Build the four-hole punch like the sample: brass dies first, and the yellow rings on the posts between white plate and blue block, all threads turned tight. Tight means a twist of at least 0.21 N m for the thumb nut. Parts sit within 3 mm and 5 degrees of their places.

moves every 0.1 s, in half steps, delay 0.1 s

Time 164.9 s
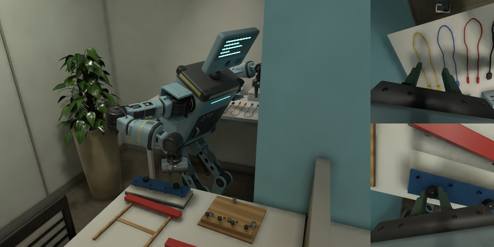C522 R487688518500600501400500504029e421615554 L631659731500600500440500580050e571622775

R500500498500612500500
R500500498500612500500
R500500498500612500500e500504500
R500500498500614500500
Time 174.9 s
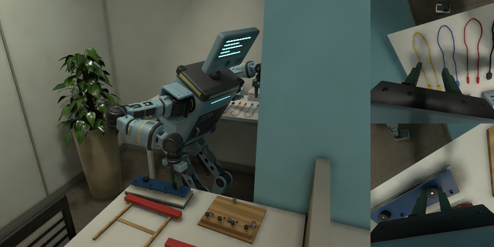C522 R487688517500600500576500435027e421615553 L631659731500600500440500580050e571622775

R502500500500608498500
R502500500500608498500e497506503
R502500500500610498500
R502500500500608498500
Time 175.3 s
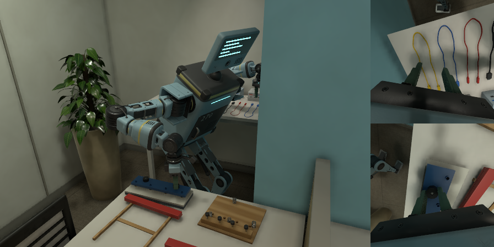C522 R487688518500600500494500400027e421615554 L631659731500600500440500580050e571622775

R502500500500608498500
R501500498500592498500
R501500498500568500500e498506500
R501500498500554500500
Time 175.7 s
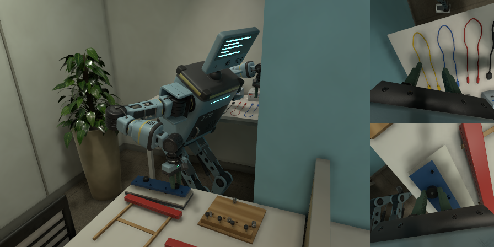C522 R487688518500600500426500433027e421615553 L631659731500600500440500580050e571622775

R501500498500550500500
R501500498498552499500
R501500498498552499500
R500500500500484500500
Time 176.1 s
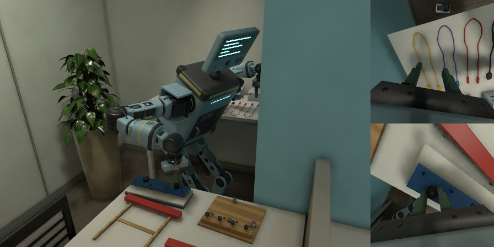C522 R487688518500600501408500461027e421616554 L631659731500600500440500580050e571622775

hold
hold
hold
hold
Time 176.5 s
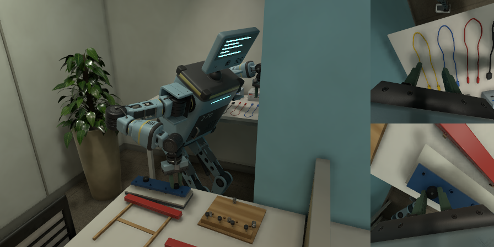C522 R487688518500600500408500461027e421615553 L631659731500600500440500580050e571622775

R500500500502510500500
R500500500502522500500
R500500500500520500500
hold
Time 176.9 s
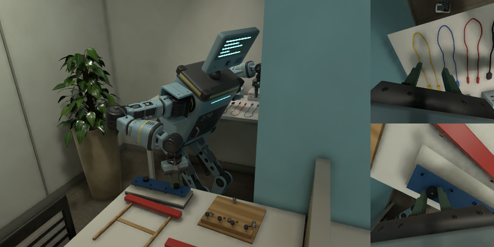C522 R487688518500600501405500468027e421615553 L631659731500600500440500580050e571622775

hold
R500500500500504500511
hold
hold
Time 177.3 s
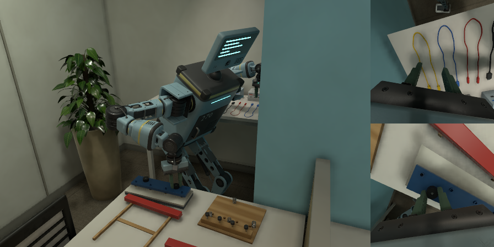C522 R487688518500600501405500469034e421615553 L631659731500600500440500580050e571622775

hold
R500496500
R500476500
R503460497500502500486
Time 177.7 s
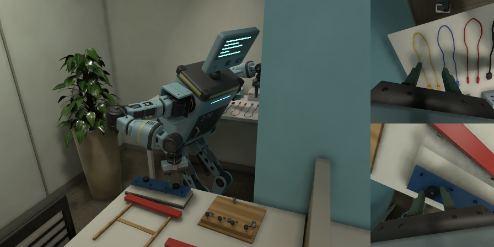C522 R487687518500600501404500471038e421615553 L631659731500600500440500580050e571622775

R523472474500514500500
R546492450500526500500
R559502435500532502500
R564504430500536502500
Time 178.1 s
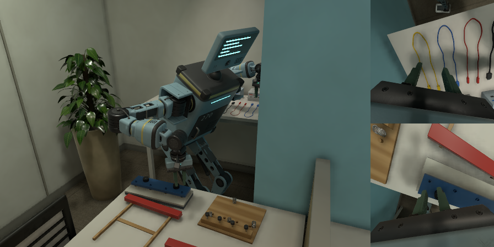C522 R494683510500600501401500484024e425616548 L631659731500600500440500580050e571622775

R565504427500536500500
R565502427500536498500
R564502430498536500500e574516448
R564502430498536500500
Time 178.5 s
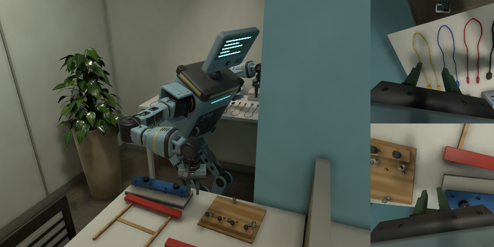C522 R508683494500600501401500511024e440622535 L631659731500600500440500580050e571622775

R562502430498536500500
R555506438500534500500
R541508456498522500500
R525510474498510500500
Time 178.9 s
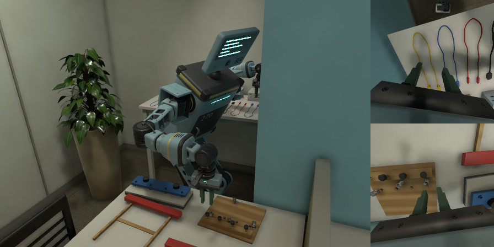C522 R521684480500600501407499536024e457625525 L631659731500600500440500580050e571622775

R509508488498504499500
hold
R498500500500500500500
hold
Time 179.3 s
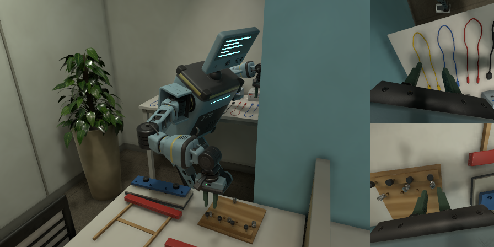C522 R523686478500600501408499539024e461626524 L631659731500600500440500580050e571622775

hold
R500512500
R500524498
R500536498
R500542500
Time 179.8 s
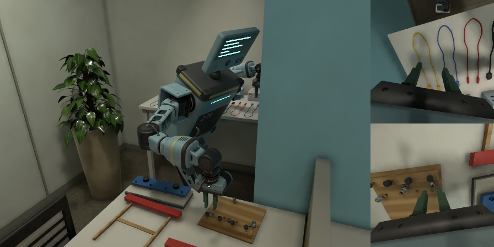C522 R523687478500600501408499539024e461627524 L631659731500600500440500580050e571622775

R500538500
R500528500
R500516500
hold
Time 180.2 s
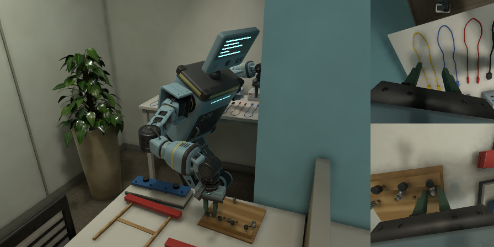C522 R523696478500600501408499539024e462630524 L631659731500600500440500580050e571622775

hold
R498500500500500500483
hold
hold
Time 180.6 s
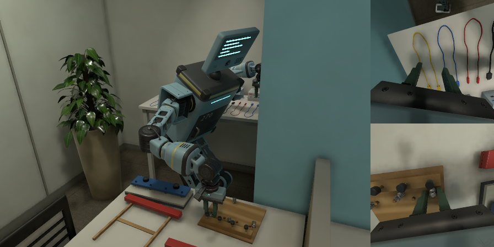C522 R523697478500600501408499539022e462630524 L631659731500600500440500580050e571622775

hold
hold
hold
R500476500
R499452502
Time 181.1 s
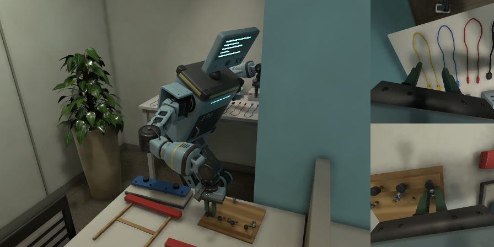C522 R523696478499600501408499539015e462630524 L631659731500600500440500580050e571622775

R486438509
R468438520
R443458536
R422482551
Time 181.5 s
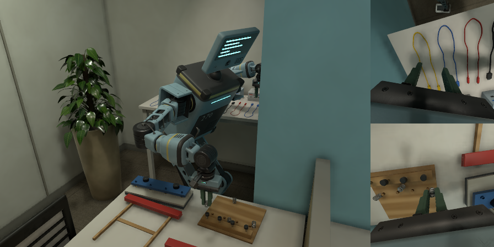C522 R518683481500600500408500539015e457626525 L631659731500600500440500580050e571622775

R413496557
R413498557
R412500555
R412498555
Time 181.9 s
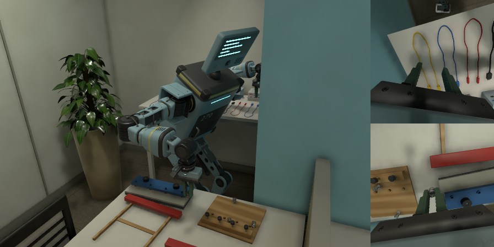C522 R499682493500600500408500539015e438621536 L631659731500600500440500580050e571622775

R412498555e427478573
R413498557e434482577
R413498557e438480584
R412498555e443476589
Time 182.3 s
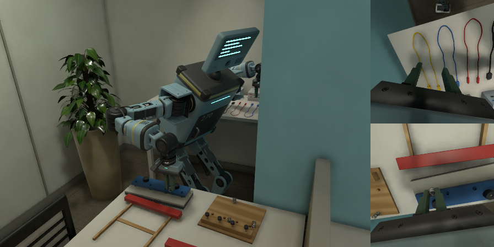C522 R479681506500600500408500539015e422616552 L631659731500600500440500580050e571622775

R412498555e452476591
R412498555e458478594
R412498555e465480596
R414498555e471484597
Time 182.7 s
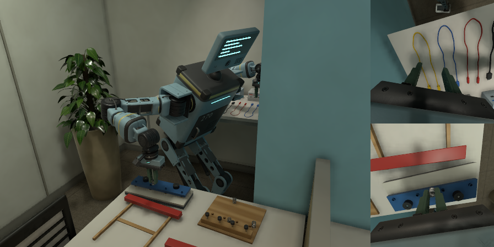C522 R460681518500600500408500539015e411611573 L631659731500600500440500580050e571622775

R414500555e478482600
R420502554e486484591
R441510538e494496561
R466520520e497500531
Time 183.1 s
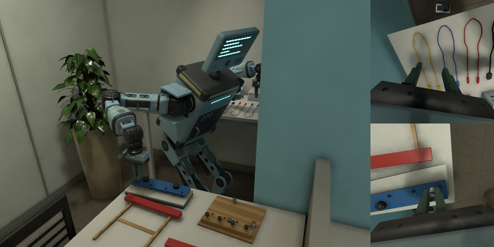C522 R442681530500600500408500539015e406607594 L631659731500600500440500580050e571622775

R485516508
hold
hold
R500500500
R500504500
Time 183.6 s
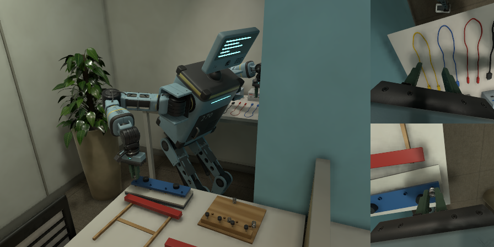C522 R439684532500600501408499539015e406607598 L631659731500600500440500580050e571622775

R498510500
R498512500
R500510500
R500510500
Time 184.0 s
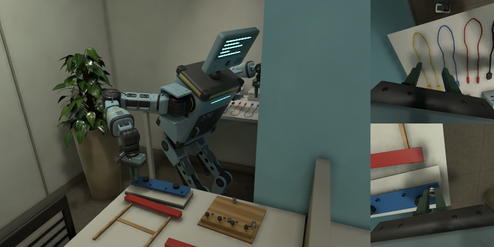C522 R439686532500600501408499539015e406608598 L631659731500600500440500580050e571622775

R500510500
R500500500
hold
hold
